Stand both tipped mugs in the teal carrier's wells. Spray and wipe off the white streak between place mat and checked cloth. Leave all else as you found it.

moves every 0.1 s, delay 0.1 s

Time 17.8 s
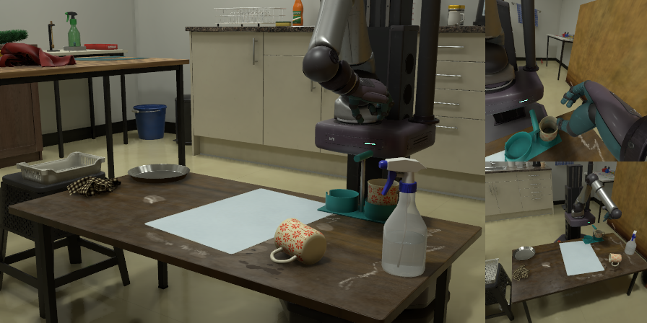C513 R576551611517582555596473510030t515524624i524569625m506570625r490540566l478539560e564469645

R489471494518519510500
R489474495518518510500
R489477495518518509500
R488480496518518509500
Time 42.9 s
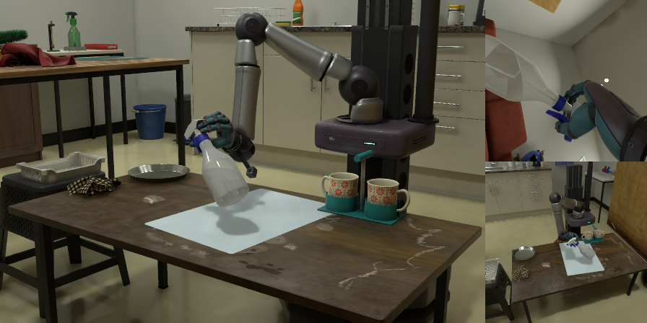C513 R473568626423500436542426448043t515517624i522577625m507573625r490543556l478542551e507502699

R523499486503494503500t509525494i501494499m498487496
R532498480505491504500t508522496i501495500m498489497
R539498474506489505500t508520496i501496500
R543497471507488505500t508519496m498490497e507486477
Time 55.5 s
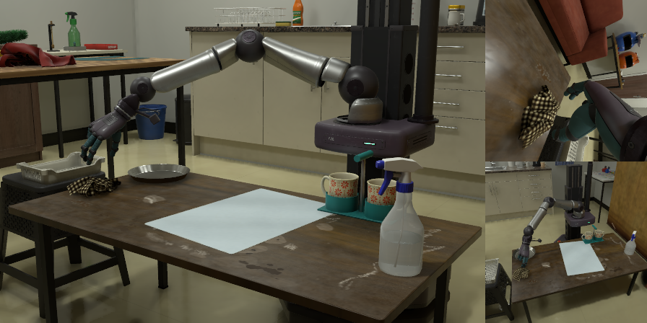C513 R393594690465589528440502420078t515501624i524594626m506593625r490541566l479539560e506515718

R500499500500499500500
hold
R501498500
hold
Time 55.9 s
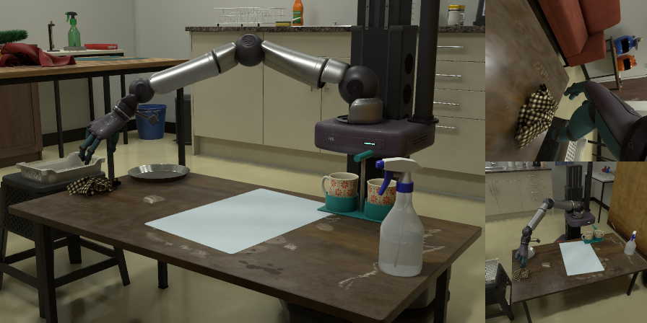C513 R392594691464589527441501419078t515501624i524594626m506593625r490541566l479539560e506518719

hold
hold
hold
R502499499
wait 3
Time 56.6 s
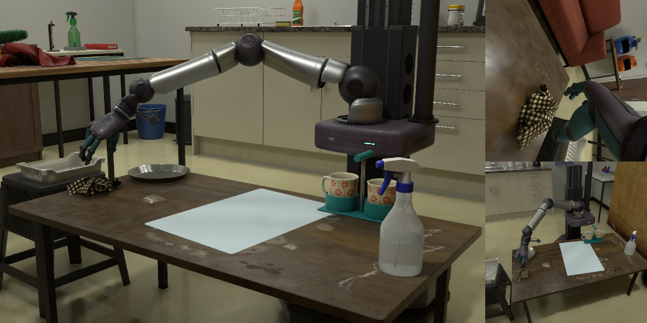C513 R392594691464589527441501419078t515501624i524594626m506593625r490541566l479539560e506517719

R500504500
R500510501
R499519501
R498524502
R498529502499500501500
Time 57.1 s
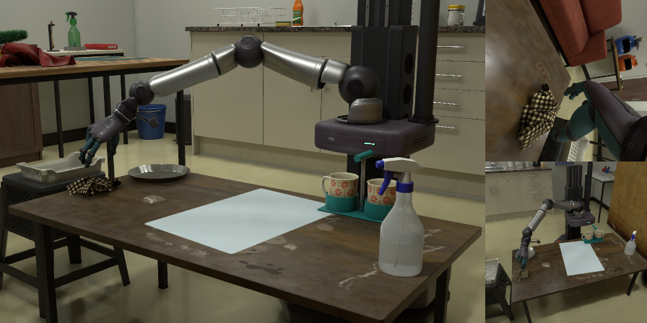C513 R392597691464589527441501419078t515501624i524594626m506593625r490541566l479539560e505519719

R498531502
R499531502
R498530502t500505500i500497500m500495500
R499525501
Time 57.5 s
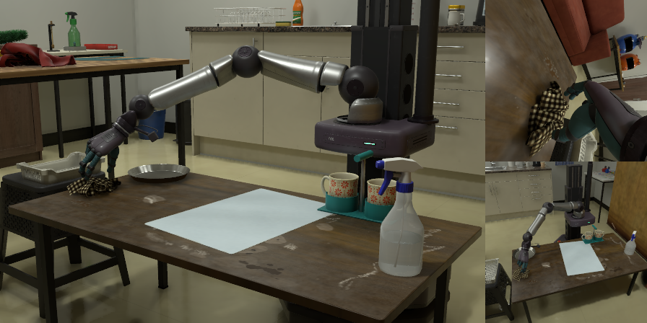C513 R391608691463589526441500419078t515501624i524594626m506593625r490541566l479539560e504527719

R499519502t500505500i500497500m500495500
R500511501t500505500i500497500m500495500
Rt500505500i500497500m500495500
Rt500505500i500496500m500495500
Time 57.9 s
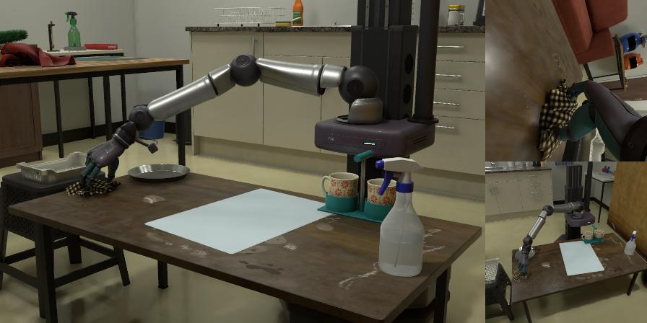C513 R390616692463589526441500419068t515506624i524590626m506587625r490541566l479539560e503533718

Rt500504500i500496500m500495500
Rt500504500i500496500m500495500
Rt500504500i500496500m500495500
Rt500504500i500496500m500495500
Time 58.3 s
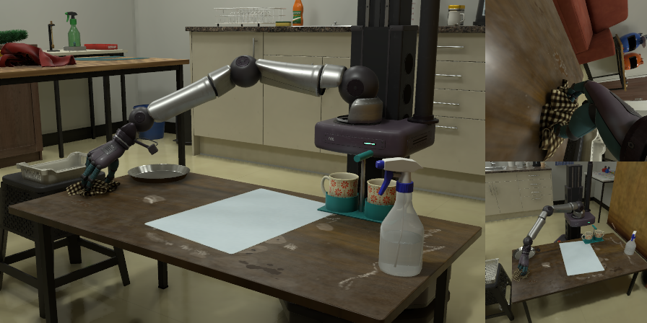C513 R390616692463589526441500419057t515511624i524586626m506581625r490541566l479539560e503534718

Rt500504500i500496500m500495500
Rt500504500i500495500m500495500
Rt500504500i500495500m500495500
Rt500498500i500495500m500495500
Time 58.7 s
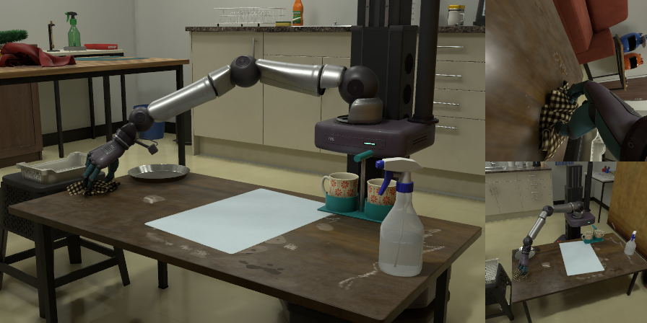C513 R390616692463589526441500419047t515516624i524581626m506575625r490541566l479539560e503533718

Ri500495500m500495500
Rt500497500i500494500m500495500
Ri500494500m500495500
Ri500494500m500495500
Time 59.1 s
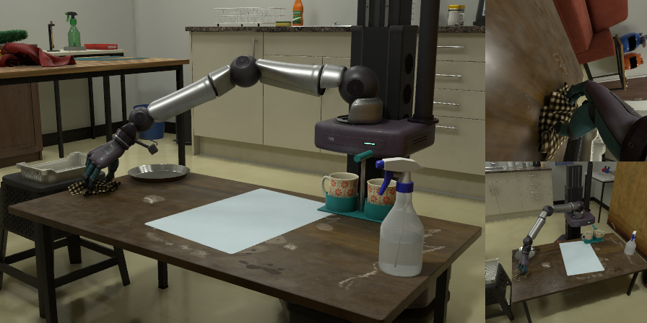C513 R390616692463589526441500419042t515514624i524575626m506569625r490541566l479539560e503533718

Ri500494500m500495500
Ri500494500m500495500
Ri500493500m501495500
Ri500493500m501495500
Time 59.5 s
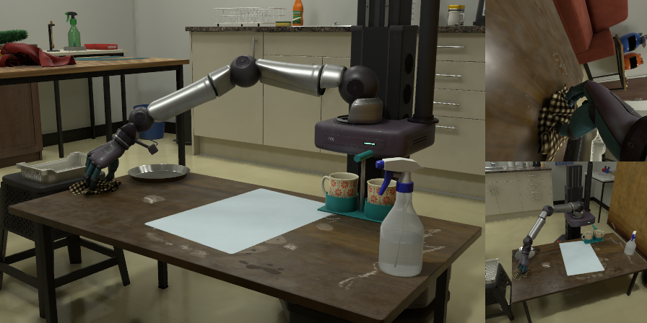C513 R390616692463589526441500419036t515514624i524567626m506563625r490541566l479539560e503533718

Ri500493500m500495500
Ri500493500m500494500
Ri500493500m500494500
Ri500493499m500494499
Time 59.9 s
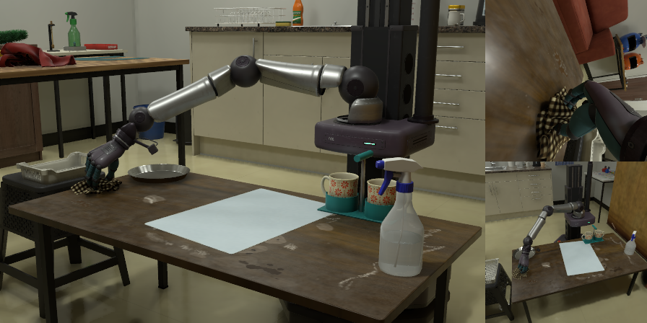C513 R390616692463589526441500419029t515514624i524559626m506557626r490541566l479539560e503533718

Ri500492499m500494499
Ri500493499m500494500
hold
Rt500513499i498496499m499497499
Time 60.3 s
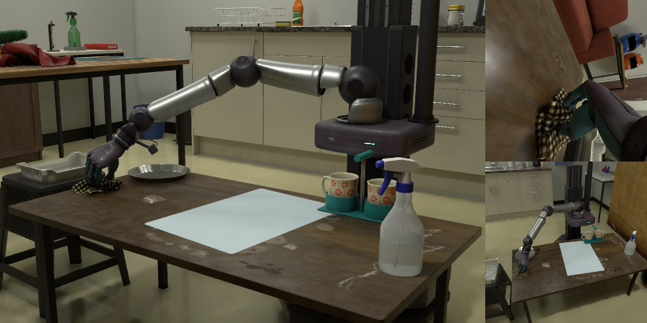C513 R390616692463589526441500419021t515514624i525551626m507549625r490541566l479539560e503533718

Rt502527495i496491496m499492495r500500498l500500498
Rt503537490i495486493m498487491r500500497l501500497
Rt503533489i495485493m498486492
R501498500r500500497l501501497
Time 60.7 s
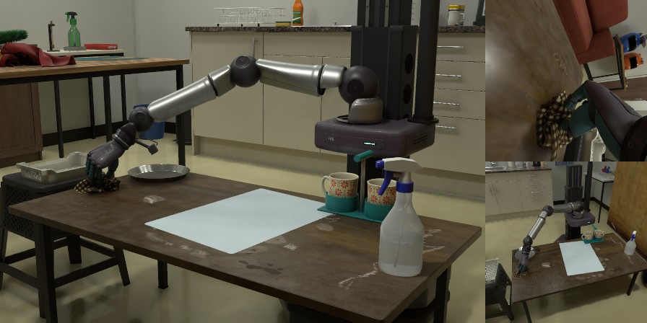C513 R390616692463589527441500419005t516526623i522546624m507546624r490541564l479539558e503533718

R501493500t503531489r500500497
R501486500500499500500t503533487l500500498
R502474500t503534487m498487491r500500497l500500498
R505467498l500500498
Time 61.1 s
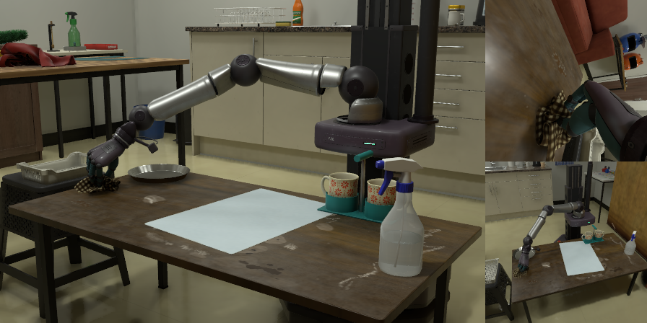C513 R390614692463589526441500419003t516526624i523545624m506545625r490541561l479540555e503532718

R520472492r500501497l500501498
R538484485l500501498
R553495480
R559500479r499501499l500501498
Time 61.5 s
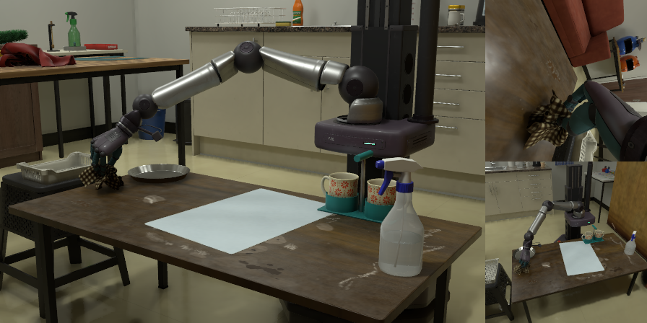C513 R396606689463589526442500419003t516527624i524545624m506545624r491541558l479541553e506521721

R559503480r499501499
R554503481
R542502485r500501499
R529501490
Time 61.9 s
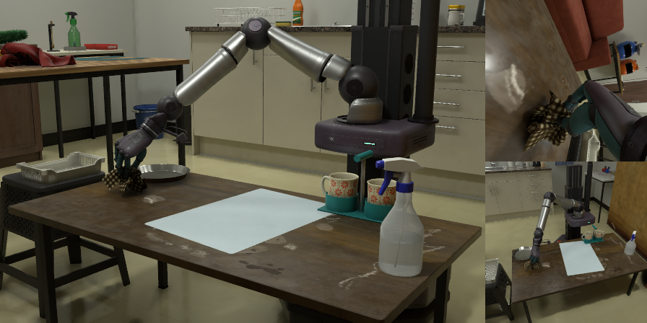C513 R415606682462589526442499419003t516527624i524545624m506545624r490542556l478542551e512503719

R516500495
hold
hold
hold
